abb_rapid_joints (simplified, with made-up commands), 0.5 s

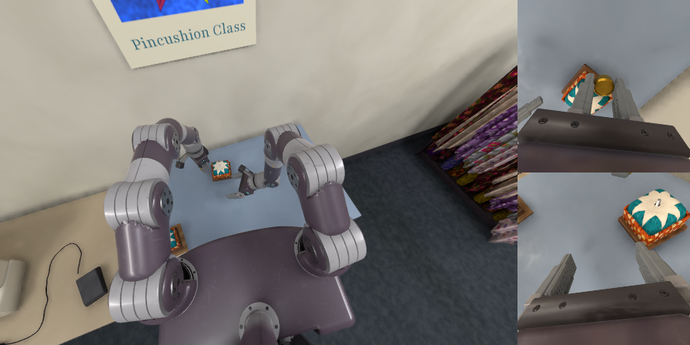R joints -7 54 51 74 119 53 1, 441 14 60, 30 74 -60, 92 -38 0, 94. L joints -7 59 25 59 0 38 -52, 553 131 97, 1 0 -100, 86 52 0, 31. Torso joints 842. Base. Camera 10 -15 882, 50 -11 -86, -22 -98 0
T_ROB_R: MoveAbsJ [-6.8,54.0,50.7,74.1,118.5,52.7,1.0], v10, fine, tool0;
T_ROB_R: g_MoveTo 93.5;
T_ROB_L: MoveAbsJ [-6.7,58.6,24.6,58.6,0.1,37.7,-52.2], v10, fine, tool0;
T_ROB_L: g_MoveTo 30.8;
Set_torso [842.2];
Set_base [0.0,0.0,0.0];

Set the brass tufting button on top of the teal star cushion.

T_ROB_L: MoveAbsJ [-14.3,70.1,15.9,45.8,0.4,47.6,-25.6], v200, fine, tool0;
T_ROB_L: g_MoveTo 0.0;
Set_base [0.0,-0.1,0.0];
